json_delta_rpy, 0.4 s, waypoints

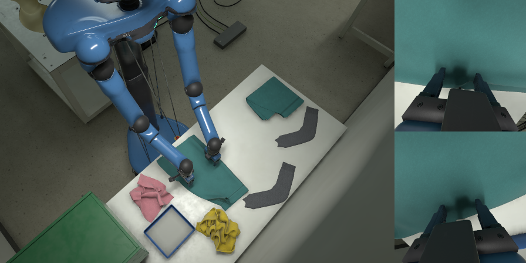R 535 -119 840, 0 0 -100, 100 1 0, 70. L 533 77 841, 0 0 -100, -100 0 0, 70. Base. Camera 928 -422 2513, -32 30 -90, 63 77 3

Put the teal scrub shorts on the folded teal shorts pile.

{"right": {"position": {"x": 0.3, "y": 0.0, "z": -5.3}}, "left": {"position": {"x": 0.4, "y": -0.1, "z": -4.9}}, "base": {"forward": 0.0, "left": 0.1, "turn_left": 0.0}}
